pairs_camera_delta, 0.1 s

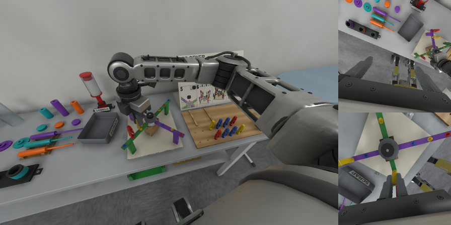R -118 34 434, 0 71 71, 85 38 -37, 11. L -371 -97 169, 0 71 71, 91 -29 29, 110. Base. Head -24 45. Camera 476, 0 -71 -71

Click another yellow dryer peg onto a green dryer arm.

R: position x=+0 y=+1 z=+1 rotation rx=+0.1 ry=+0.0 rz=+0.0 grip=-11 | L: position x=+0 y=+0 z=+0 | base forward=+0 left=+0 turn_left=+0.0
